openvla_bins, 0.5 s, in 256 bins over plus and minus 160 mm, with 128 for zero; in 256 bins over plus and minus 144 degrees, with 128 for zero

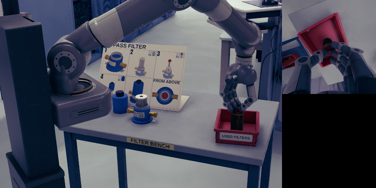R 378 44 1592, -1 91 41, -72 -29 63, 12, tips 0 -19 176, 30 15 178, 0 17 179, -30 15 178. Base. Camera 768, -3 -93 -37

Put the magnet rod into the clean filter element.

127 111 121 129 128 129 0 128 132 126 128 127 127 128 127 127 128 127 127 128 128 128
